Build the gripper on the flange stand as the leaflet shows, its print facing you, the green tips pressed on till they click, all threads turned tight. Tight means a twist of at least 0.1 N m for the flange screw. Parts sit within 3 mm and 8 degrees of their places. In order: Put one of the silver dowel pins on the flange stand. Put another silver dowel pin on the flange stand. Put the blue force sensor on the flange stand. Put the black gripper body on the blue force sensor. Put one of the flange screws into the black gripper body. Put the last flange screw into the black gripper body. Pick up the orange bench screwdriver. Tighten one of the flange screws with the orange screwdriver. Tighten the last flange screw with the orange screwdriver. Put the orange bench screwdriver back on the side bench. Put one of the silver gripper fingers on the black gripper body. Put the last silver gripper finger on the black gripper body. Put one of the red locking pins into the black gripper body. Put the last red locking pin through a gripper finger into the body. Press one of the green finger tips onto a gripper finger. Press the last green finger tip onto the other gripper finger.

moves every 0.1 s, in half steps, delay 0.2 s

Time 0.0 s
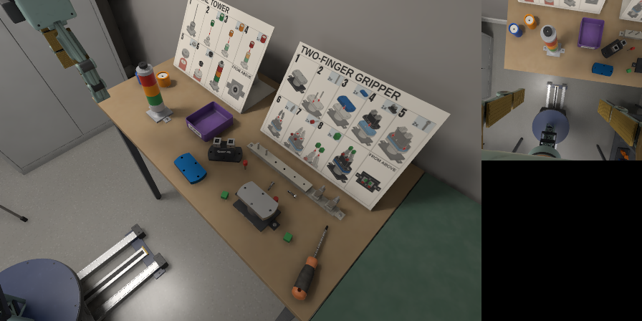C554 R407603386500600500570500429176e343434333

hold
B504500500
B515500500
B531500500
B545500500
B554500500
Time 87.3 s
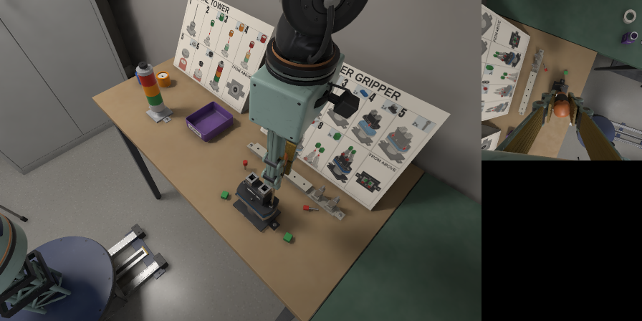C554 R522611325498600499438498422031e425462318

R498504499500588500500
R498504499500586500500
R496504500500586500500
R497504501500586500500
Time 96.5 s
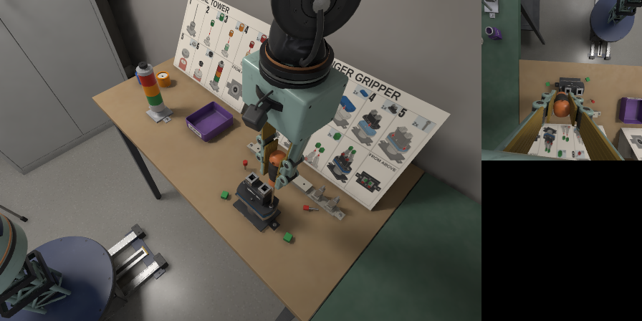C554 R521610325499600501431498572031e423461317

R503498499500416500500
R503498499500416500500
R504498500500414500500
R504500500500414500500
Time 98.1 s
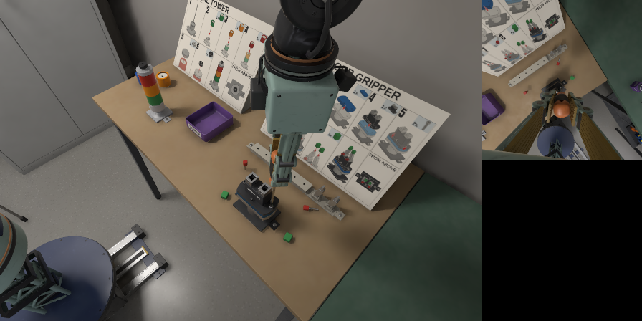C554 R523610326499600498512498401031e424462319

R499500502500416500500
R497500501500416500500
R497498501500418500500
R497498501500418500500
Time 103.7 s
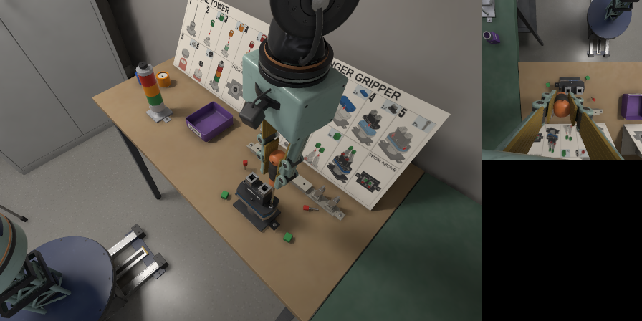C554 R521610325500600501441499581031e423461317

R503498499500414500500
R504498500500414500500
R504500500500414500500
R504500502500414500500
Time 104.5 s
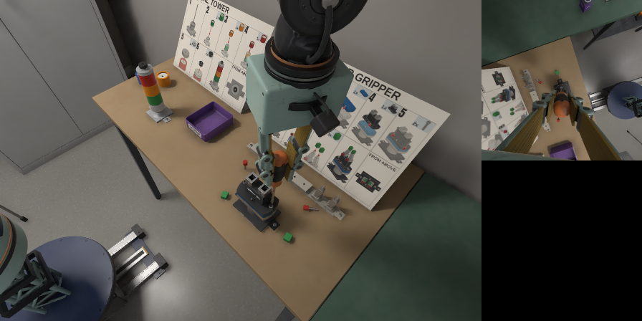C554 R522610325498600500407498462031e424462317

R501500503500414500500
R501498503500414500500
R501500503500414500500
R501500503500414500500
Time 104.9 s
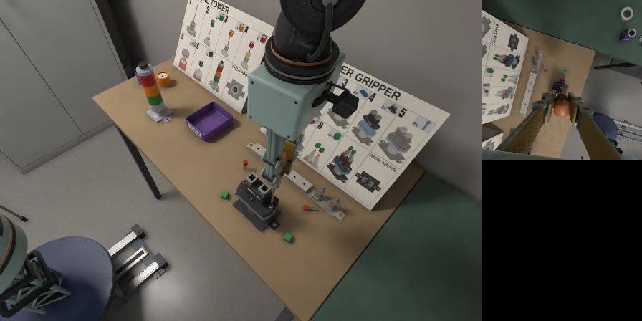C554 R522610325499600499441499419031e424462318

R501500503500414500500
R499500502500414500500
R499500502500414500500
R499502502500416500500
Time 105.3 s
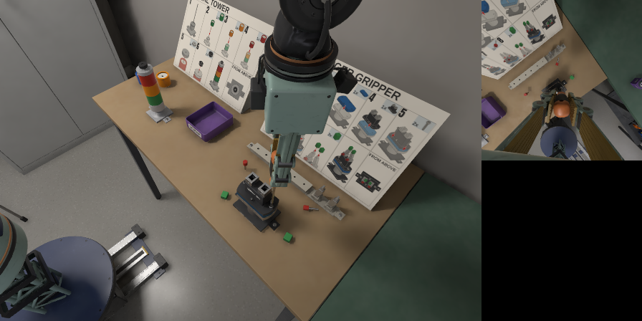C554 R523610326499600499499499400031e424462319

R499502502500428500500
R499502502500458500500
R500500500500486500500
R500500500500498500500
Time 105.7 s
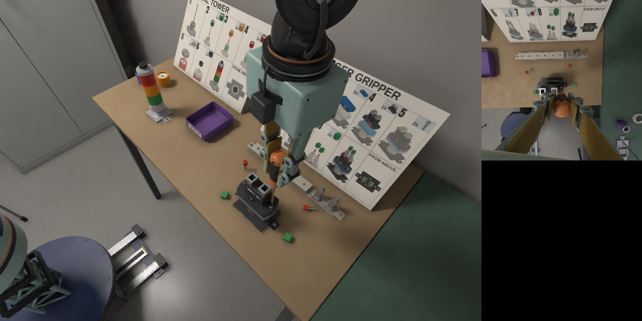C554 R522611327500600499562499421031e424461319

hold
hold
R503502499500532500500
R503506499500564500500
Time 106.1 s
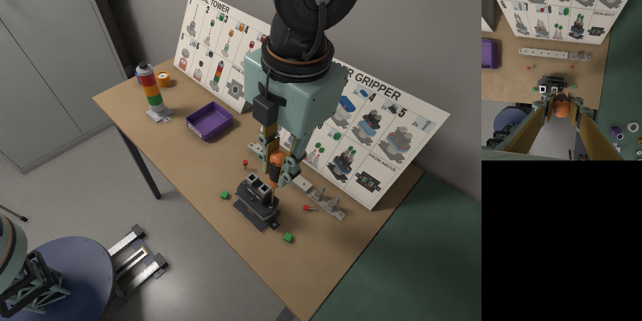C554 R522611327500600499567499426031e424461319

R501506498500578500500
R499506497500580500500
R499504497500580500500
R499504497500580500500
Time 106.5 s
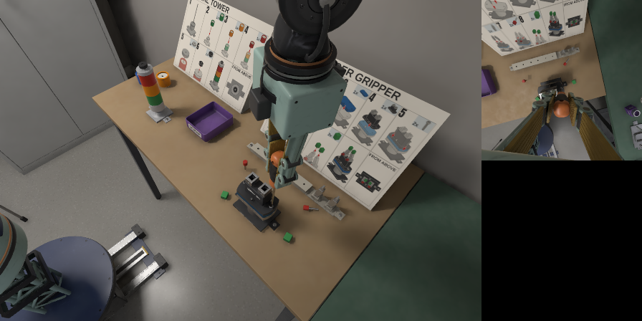C554 R523611326500600498529498404031e425462319

R499504497500580500500
R499504497500580500500
R499504497500580500500
R499504497500580500500
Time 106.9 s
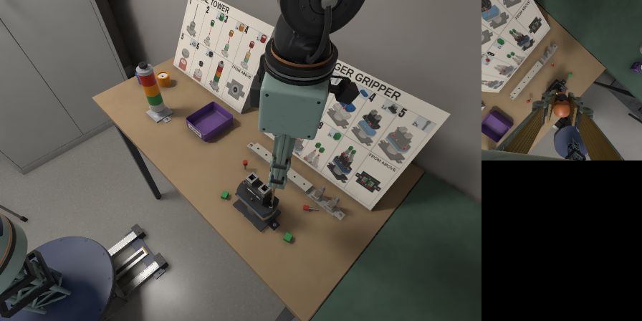C554 R522611326499600499472498404031e425462318

R496504498500580500500
R496504498500580500500
R496504498500582500500
R496504500500580500500
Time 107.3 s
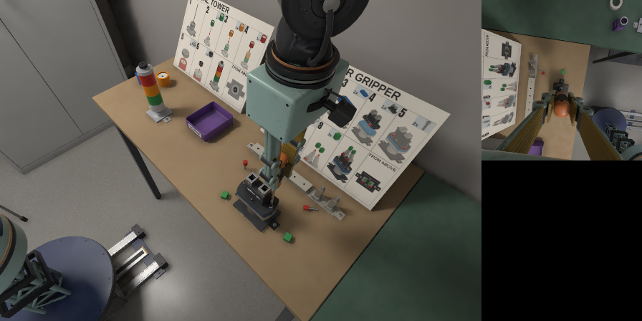C554 R522611325498600500424498435031e425463318

R497504501500580500500
R497504501500580500500
R497504501500580500500
R497504501500580500500
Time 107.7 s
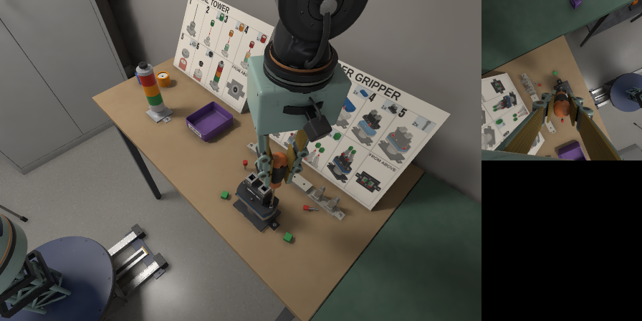C554 R522611325498600500401498488031e425462317

R497504501500580500500
R497504501500578500500
R497504501500560500500
R500500500500500500500
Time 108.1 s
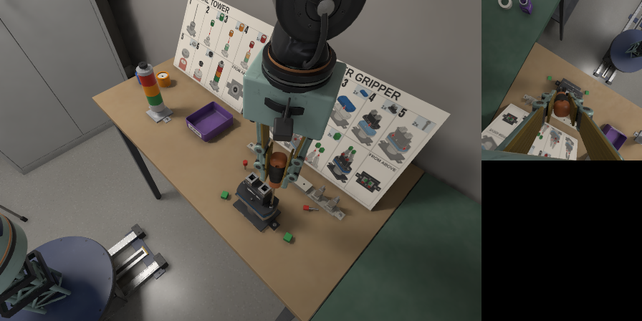C554 R521611325499600501410498544031e424462317

hold
hold
hold
hold
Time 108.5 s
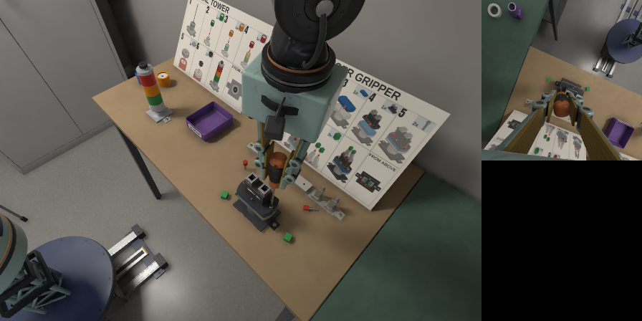C554 R521611325499600501413498550031e424462317

R500500500500502500500
R500502500500508500500
R499504502500516500500
R499504502500518500500
R499504502500514500500
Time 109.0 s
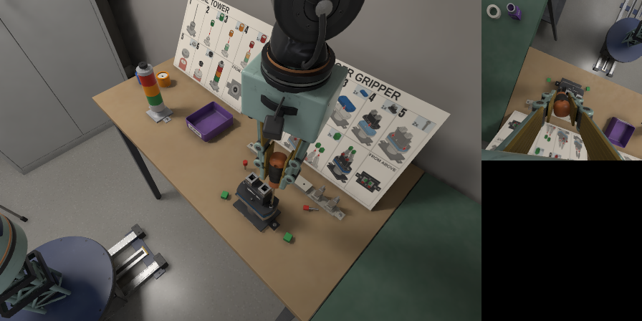C554 R521611325499600501414498551031e424462317

R500504500500508500500
hold
hold
R500494500
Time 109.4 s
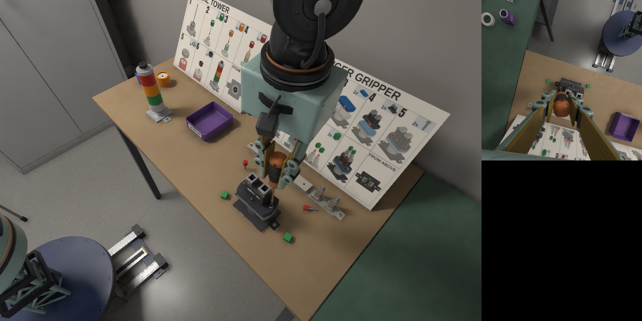C554 R521611325499600501420499560031e424461317

R501484503
R506464507501494498500
R513442516502480496500
R520430530501456494500
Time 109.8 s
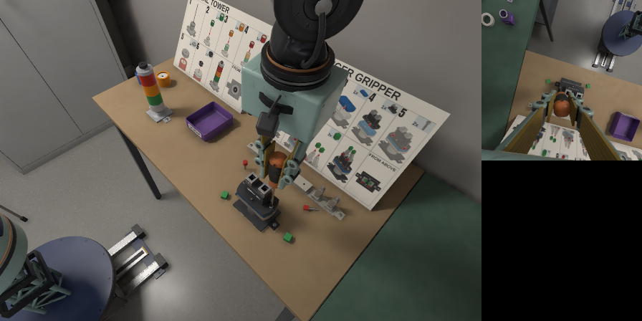C554 R521611325499600501420499559031e424461317

R529450543499436491500
R535458550498422490500
R537456551498414488500
R534460552498412488500
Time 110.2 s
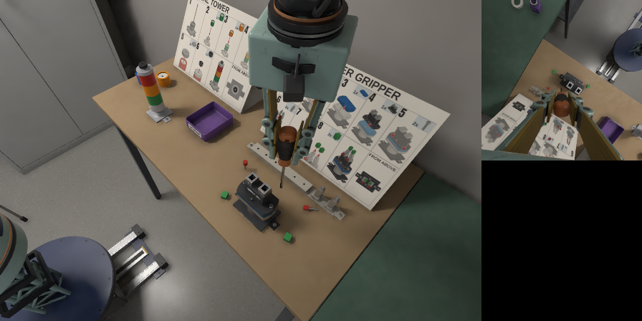C554 R526599332503600501404503528031e420458320

R530462548497414488500
R527464544495414487500
R524468541494414489500
R521472537491414490500
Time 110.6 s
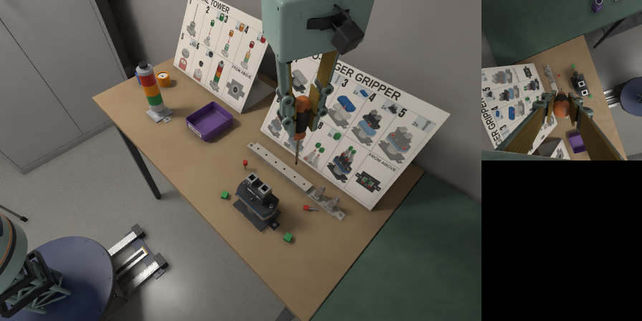C554 R532591341509600502404509473031e419457324

R518472534491416490500
R514474532491416490500
R511476531489416491500
R508480527488416493500
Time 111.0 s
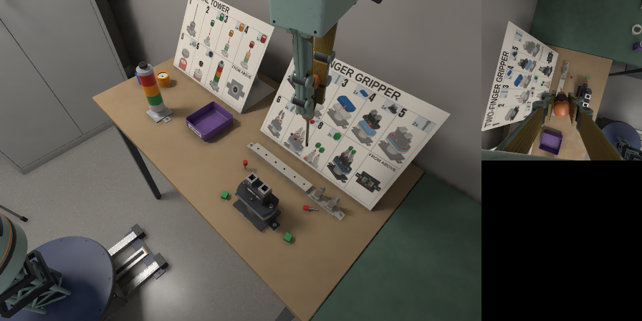C554 R537584350515599504445511417031e417456327

R503482523488418493500
R501486518488418493500
R497486516488418493500
R496488514485418494500
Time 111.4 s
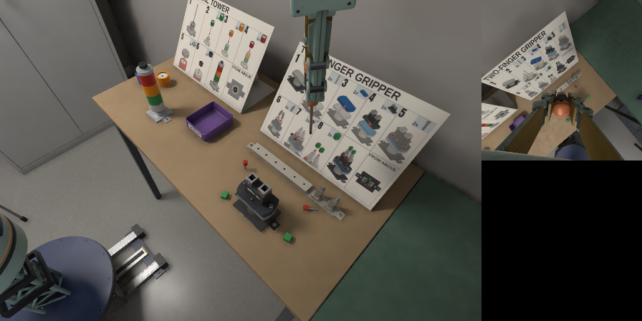C554 R538581355517598504495505400031e416455330

R493492510485418496500
R488498508484418497500
R485500504486420498500
R480502500486420498500
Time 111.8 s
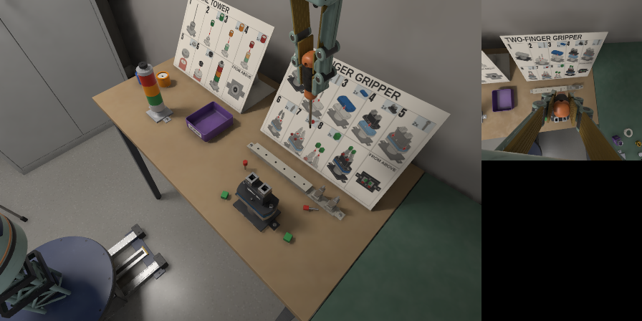C554 R537578358519598505558493419031e414454331

R479504498486420498500
R476506496485420500500
R471508492487420501500
R468512488486418503500
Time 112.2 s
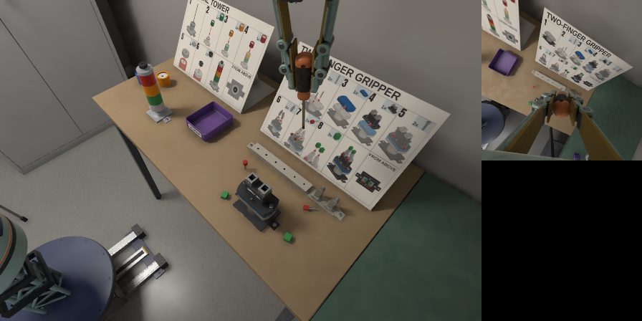C554 R533579358518598505593485466031e412452331

R465512485488420503500
R461516483488420503500
R459520480488420503500
R456522477489420506500
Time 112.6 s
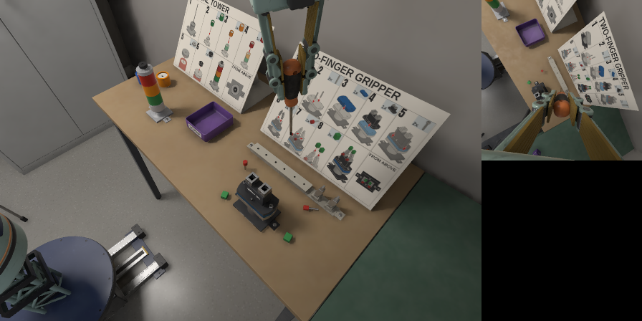C554 R526582356514599505596485524031e409450330

R453524473489422506500
R450526470490422509500
R446528468492422509500
R449532467493428510500
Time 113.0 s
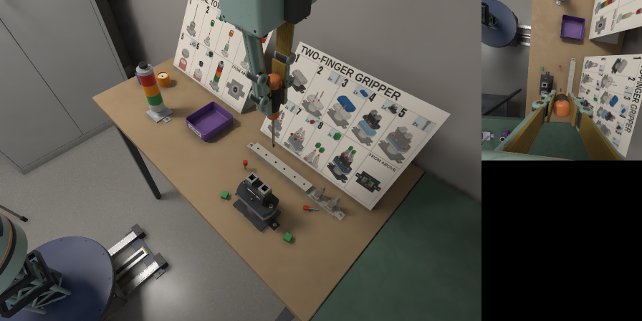C554 R517587351509600504567491574031e407448328

R451532468496436509500
R463526475497454507500
R477520483498470506500
R490512493498486506500
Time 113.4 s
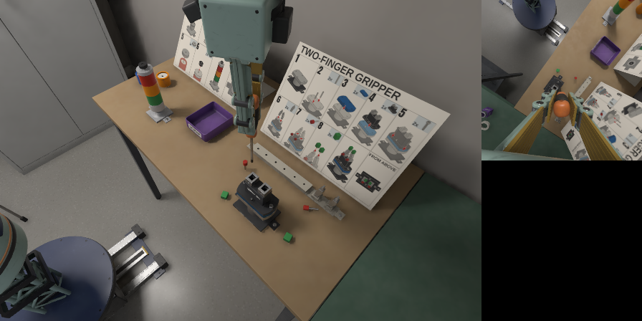C554 R508592345503600503528496596031e405446325

R496508498498494504500
hold
hold
R501498498499500497500
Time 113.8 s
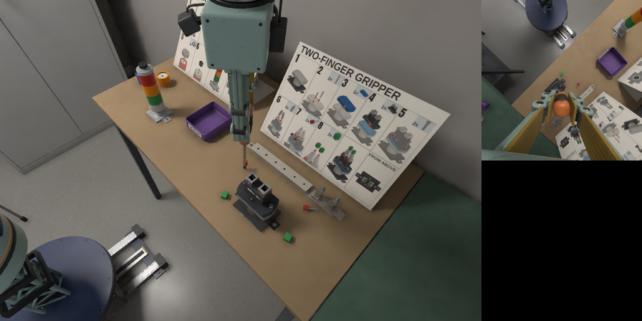C554 R504595343500600502514498599031e406447325

hold
hold
R500520500
R500540500499498502500
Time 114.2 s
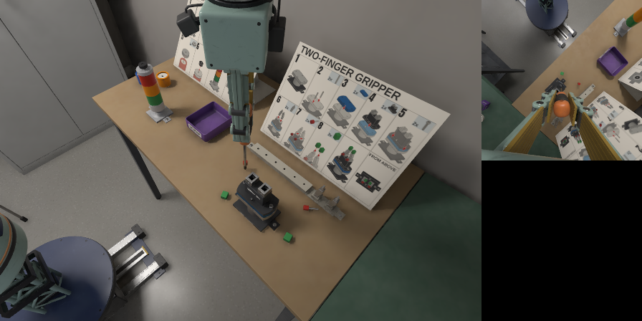C554 R504595342501600501514498599031e406447325

R502552501
R500548500
R500540500
R500530500
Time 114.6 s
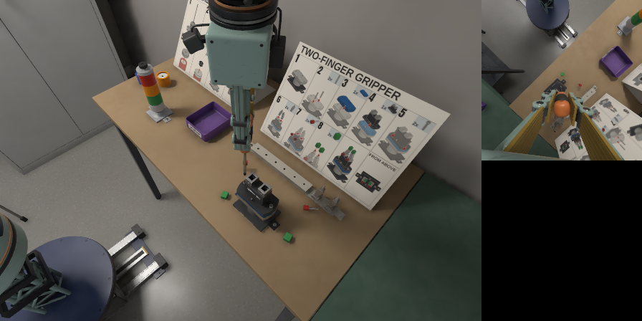C554 R505603343499600501513499599031e410450325

R500516500
R500510500500502500500
R500510500500516500500
R500508500500536500500
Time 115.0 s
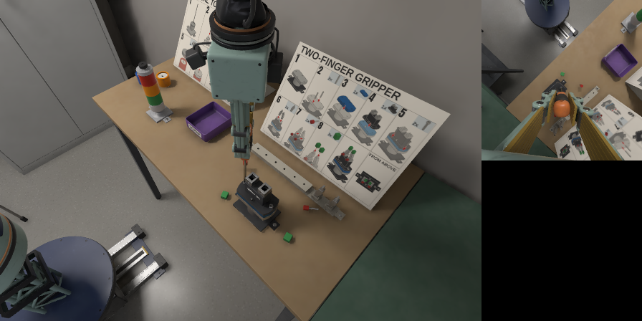C554 R505609343500600501513499599031e413452326

R500506500500558500500
R501504503500574500500
R501506503500582500500
R501504503500582500500
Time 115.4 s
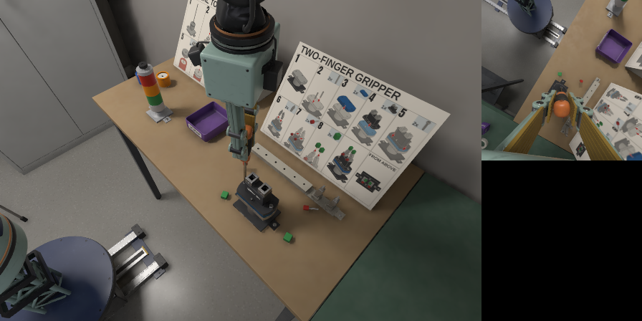C554 R505610343500600501543499590031e413453326

R502504501500582500500
R502504501500584500500
R502504501500584500500
R502504501500584500500
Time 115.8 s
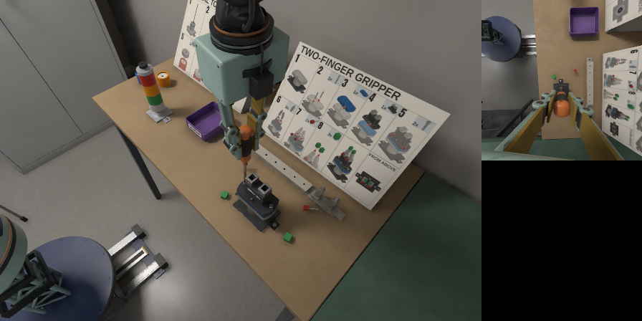C554 R505610343501600501582499557031e413453326

R502504501500584500500
R502504501500584500500
R502504501500584500500
R503504499500582500500
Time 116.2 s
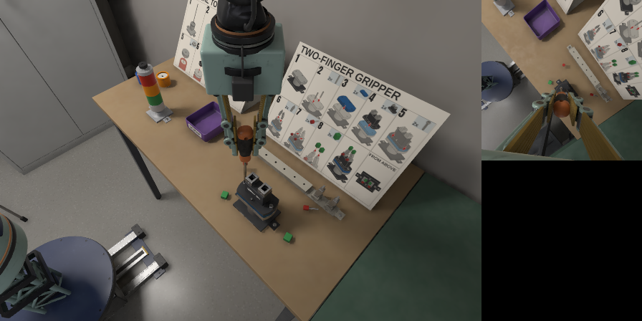C554 R506611343501600500600499491031e413453327

R503504499500582500500
R503504499501584498500
R503504499501584498500
R503504499500584500500
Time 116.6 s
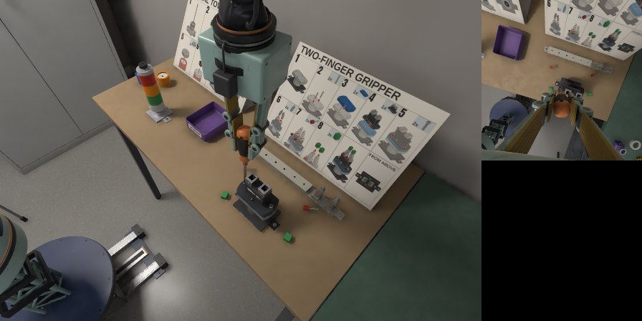C554 R506611343501600499577499436031e414453327

R501504498500584500500
R501504498501584498500
R499504497501584498500
R501504498501584498500
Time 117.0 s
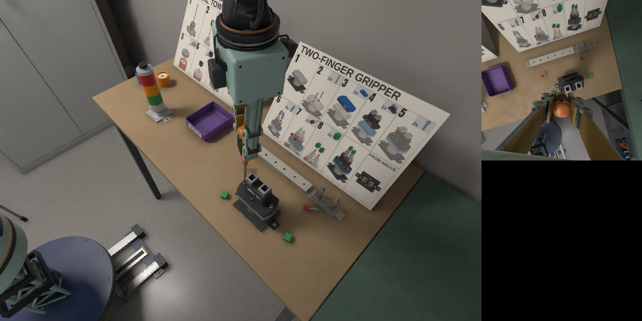C554 R506611343500600498526498403031e415454327

R501504498500582500500
R499504497500582500500
R499504497500584500500
R499504497501586498500
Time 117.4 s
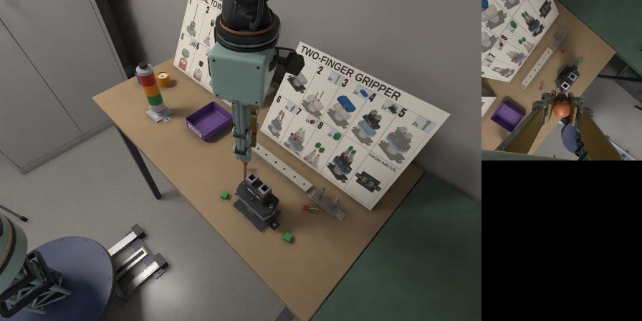C554 R506611342499600498466498406031e415454327

R498504499498586499500
R498504499500588500500
R498504499500588500500
R496504498501586498500
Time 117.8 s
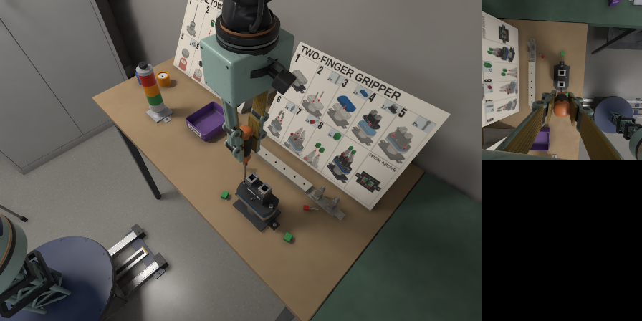C554 R506611342499600499418498443031e415454327

R498504499500586500500
R498504499500586500500
R500504500500588500500
R497504501500588500500
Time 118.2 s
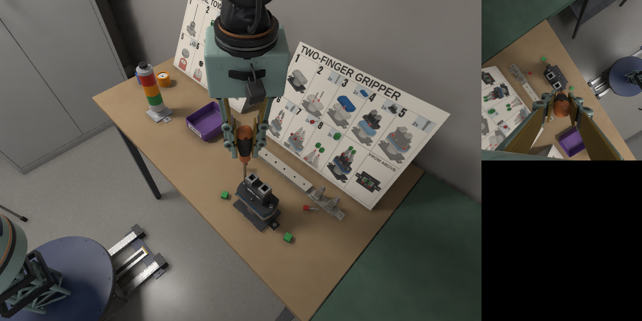C554 R505611342499600500400499495031e414454326

R499504502500586500500
R499504502500584500500
R499504502500584500500
R499504502500578500500
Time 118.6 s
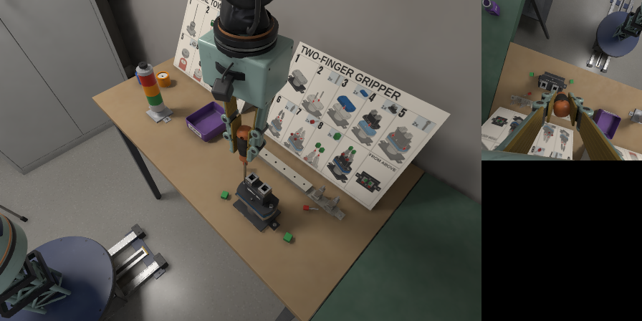C554 R505611342499600501421498562031e414453326

R499504502500550500500
R500504500500520500500
hold
hold
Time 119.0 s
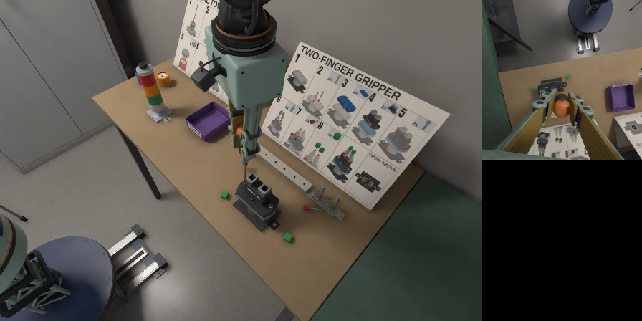C554 R505611342499600501456499590031e414453326

R500498500500464500500
R501494498500428500500
R501492498500412500500
R501494498500414500500
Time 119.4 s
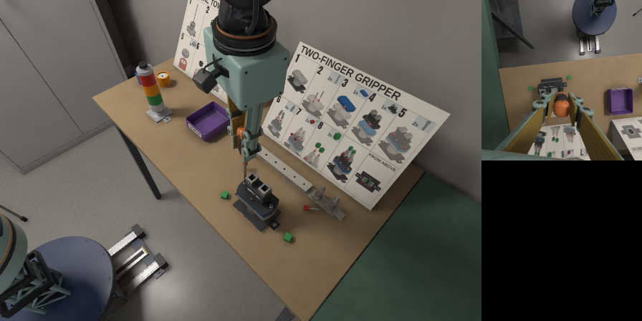C554 R505611342499600501450499586031e414453326

R503498499500416500500
R503498499500416500500
R503500499500416500500
R503500499500416500500
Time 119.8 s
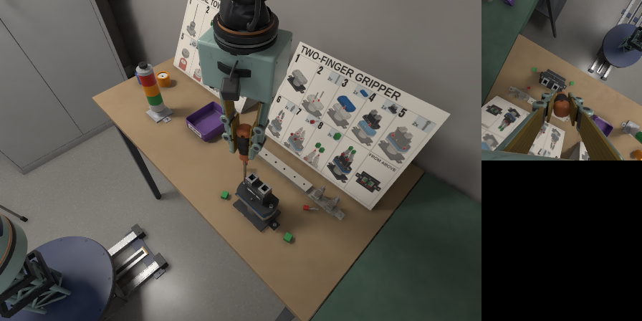C554 R505610342499600500406499533031e414453326

R502500501500416500500
R502500501500414500500
R502500501500414500500
R502500501500416500500
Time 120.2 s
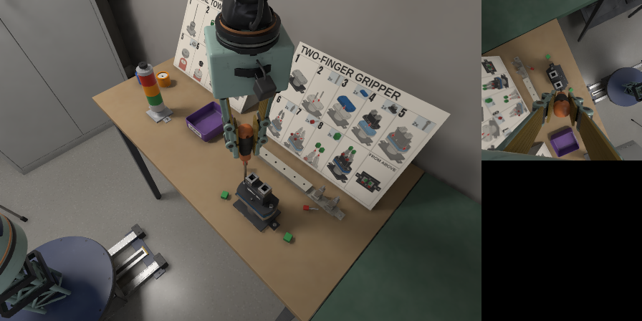C554 R506610342499600500404499472031e414453326

R502498501500416500500
R501498503500416500500
R501500503500414500500
R501500503500414500500
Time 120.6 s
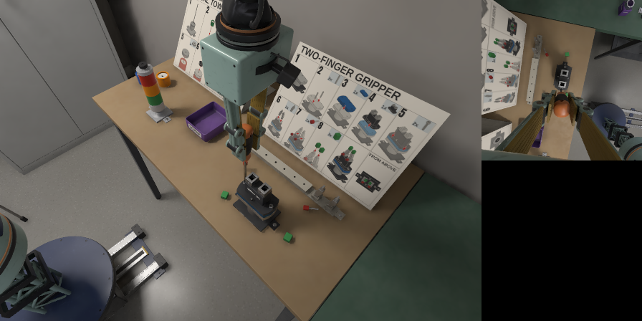C554 R506609342499600499438499422031e414453327

R501500503500414500500
R501500503500414500500
R499500502500414500500
R499500502500416500500
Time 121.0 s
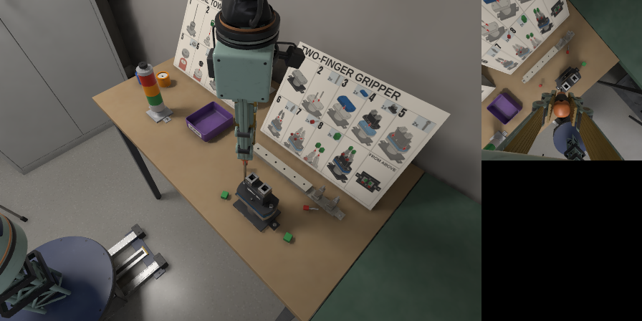C554 R506609342500600499496499400031e414453327

R499498502500418500500
R499498502500418500500
R499500502500418500500
R499500502500418500500
